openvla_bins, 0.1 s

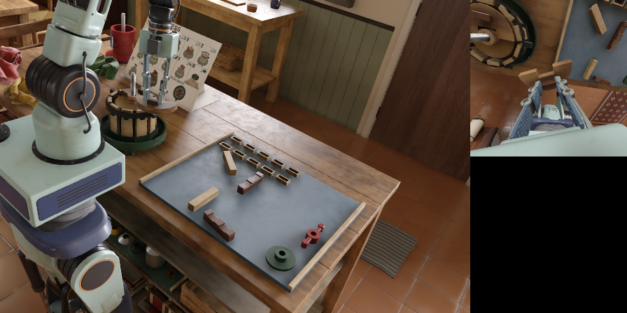R -238 -181 1208, -17 90 40, 97 22 -9, 33. Base. Camera 830, 15 -81 -56

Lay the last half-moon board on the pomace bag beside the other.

108 117 127 126 139 135 0 128 128 128
